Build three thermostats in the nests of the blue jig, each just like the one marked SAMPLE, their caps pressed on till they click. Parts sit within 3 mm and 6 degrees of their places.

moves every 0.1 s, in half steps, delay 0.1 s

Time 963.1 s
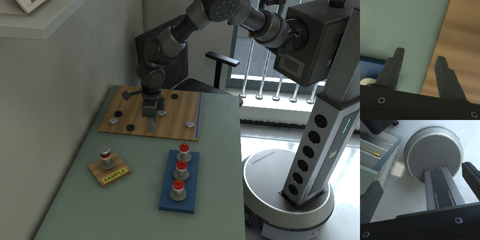C540 R601638598500600500585500552110e655552631 L471688471500600500513500599043e520575476

L415532575
L421538568
L431540560
L451536542
L472528523
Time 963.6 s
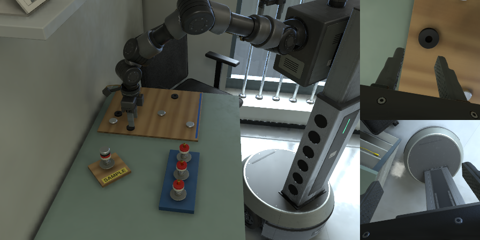C540 R601638598500600500585500552110e655552631 L452698487500600500513500599043e507590486

L489514511
L499504503
hold
hold
hold
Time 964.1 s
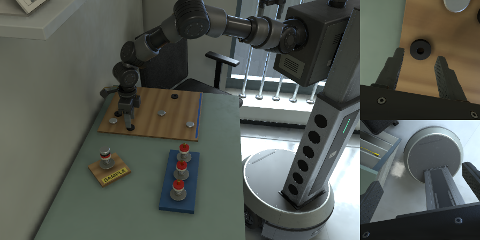C540 R601638598500600500585500552110e655552631 L451699488500600500513500599043e506592486

hold
hold
L501498502
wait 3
L500512500
L499526503
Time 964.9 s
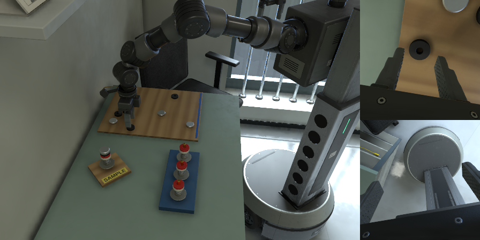C540 R601638598500600500585500552110e655552631 L451700488500600500513500599043e506593486

L499534503
L500534500
L502522499
L502510499
L501502502
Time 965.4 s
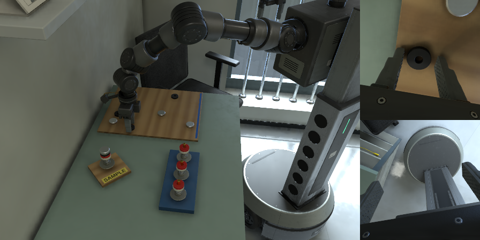C540 R601638598500600500585500552110e655552631 L451706488500600500513500599043e505597486

hold
hold
L500500500500500500482
hold
hold
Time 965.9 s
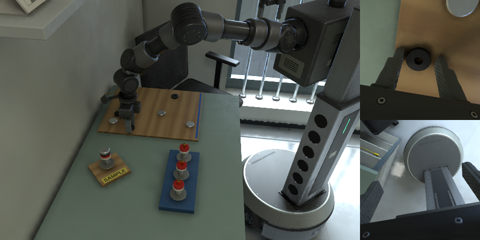C540 R601638598500600500585500552110e655552631 L451707488500600500513500599032e504598486

hold
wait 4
L504488494
L509478484
L520466463
L533460441
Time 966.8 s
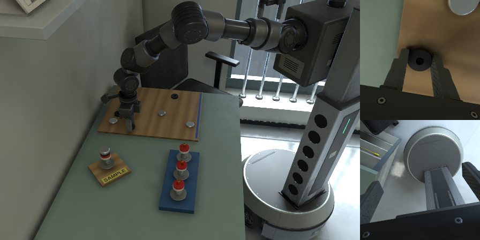C540 R601638598500600500585500552110e655552631 L453703485500600500513500599031e506594484

L543456422
L551456413
L553460408
L552462406
L552464406
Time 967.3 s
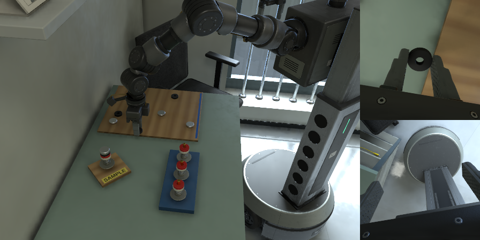C540 R601638598500600500585500552110e655552631 L465693464500600500513500599031e517582474

L552464404
L552464404
L552466406
L552466406
L552468406
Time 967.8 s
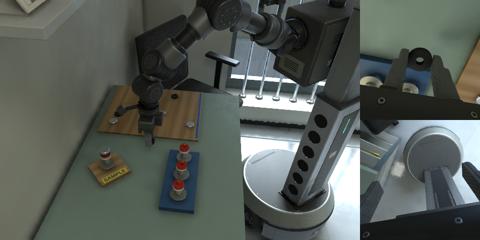C540 R601638598500600500585500552110e655552631 L478685441500600500513500599031e527576466

L552468404
L554468403
L552468404
L552470406
L550472411
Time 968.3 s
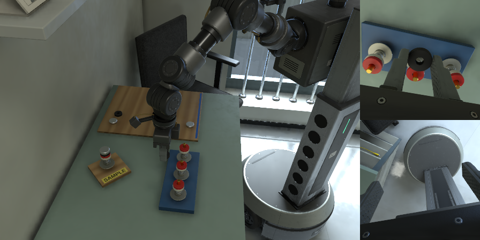C540 R601638598500600500585500552110e655552631 L491677417500600500513500599031e536575458

L543476422
L533482441
L520488463
L511494483
hold
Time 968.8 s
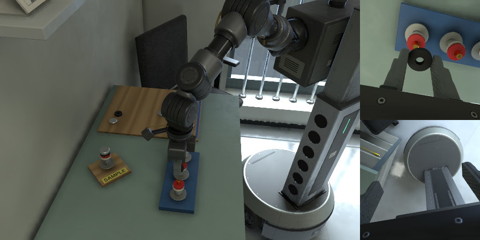C540 R601638598500600500585500552110e655552631 L498673404500600500513500599031e540576454

hold
hold
L500508500
L500522500
L500540500
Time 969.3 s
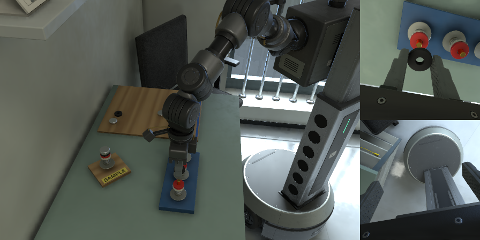C540 R601638598500600500585500552110e655552631 L498675404500600500513500599031e540577453

L500550500
L500544500
L500530500
L500520500
L501518502
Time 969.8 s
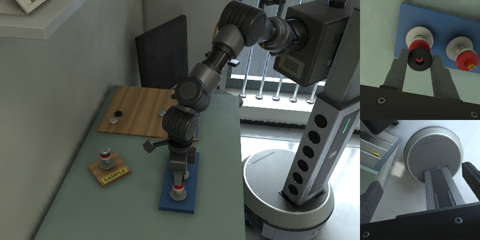C540 R601638598500600500585500552110e655552631 L498685404500600500513500599031e538582451

L500520500
L500520500
L500514500
hold
hold
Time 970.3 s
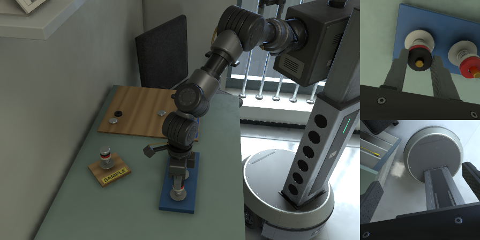C540 R601638598500600500585500552110e655552631 L498688404500600500513500599031e538585450

L503498501500500500511
hold
L500500500
hold
hold
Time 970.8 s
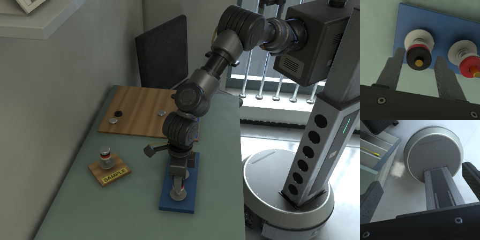C540 R601638598500600500585500552110e655552631 L498688404500600500513500599042e538585450

hold
L500486500
L499474503500500500503
L492466518500498500500
L481468539500496500500
L461476568500492500500
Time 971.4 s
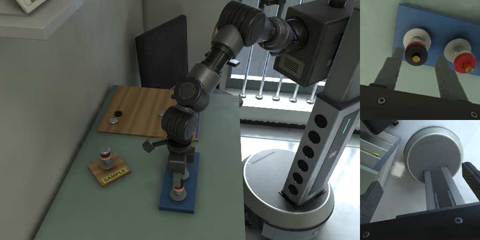C540 R601638598500600500585500552110e655552631 L495682409500600500511500599045e537580453

L447486588500488500500
L442496603500486500500
L441500605500484500500
L441502605500484500500
L440504603502484499500
